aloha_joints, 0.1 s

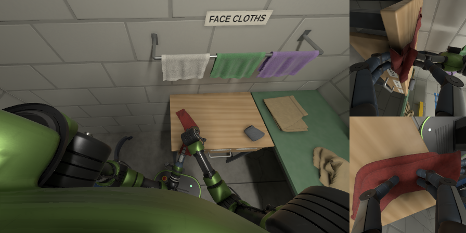R joints -41 -8 109 -32 -77 -125, 401 -22 820, 0 0 -100, -97 24 0, 36, tips 0 -27 145, 12 26 147, -12 26 146. L joints -91 -18 74 -116 -100 -57, 308 8 818, 97 -13 -23, 23 -3 97, 69, tips 0 44 146, 12 -43 147, -12 -43 146. Torso joints 648. Base. Head 14 60. Camera 96 17 1637, 49 12 -87, 24 -97 0
[-1.595, -0.315, 1.293, -2.019, -1.745, -0.993, 0.55, 0.000, 0.044, 0.146, 0.012, -0.043, 0.147, -0.012, -0.043, 0.146, -0.707, -0.135, 1.902, -0.566, -1.345, -2.184, 0.29, 0.000, -0.027, 0.145, 0.012, 0.026, 0.147, -0.012, 0.026, 0.146, 0.648, 0.000, 0.000, 0.000, 0.243, 1.046]

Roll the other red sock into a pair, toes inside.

[-1.595, -0.322, 1.316, -2.022, -1.738, -1.007, 0.55, 0.000, 0.044, 0.146, 0.012, -0.043, 0.147, -0.012, -0.043, 0.146, -0.719, -0.157, 1.916, -0.571, -1.346, -2.172, 0.30, 0.000, -0.027, 0.146, 0.012, 0.028, 0.147, -0.012, 0.027, 0.147, 0.648, 0.000, 0.000, 0.000, 0.244, 1.046]
